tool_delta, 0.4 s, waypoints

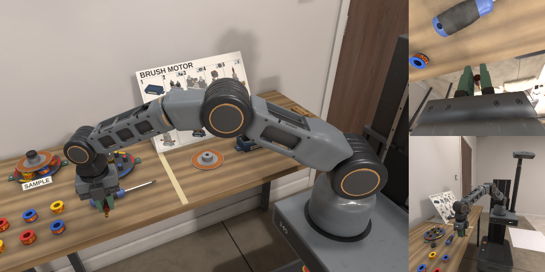R -295 561 543, 2 100 -1, 96 -1 29, 15. Base. Camera 634, -3 56 83, 100 6 0

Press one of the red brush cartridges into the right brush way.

R500500500500500500485 B452500503
